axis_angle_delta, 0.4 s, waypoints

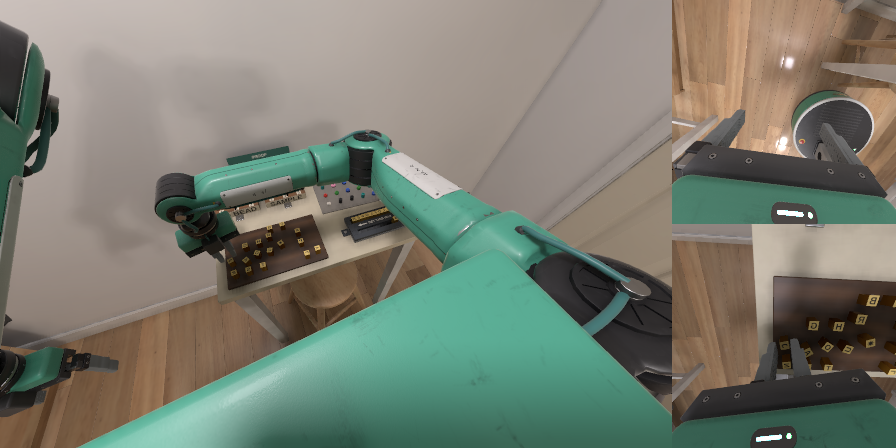R 492 109 55, 0 -1 -100, 15 -99 1, 20. L 344 421 32, 0 0 -100, 0 -100 0, 110. Base. Head -24 53. Camera 123 -29 561, 54 -25 -80, -41 -91 0

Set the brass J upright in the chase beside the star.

right position: 0.0 0.0 -2.0
left position: 0.0 0.0 0.0; rotation: 0.62 -0.78 -0.09 0.1
base: 0.0 0.0 0.0
head: 0.7 0.0
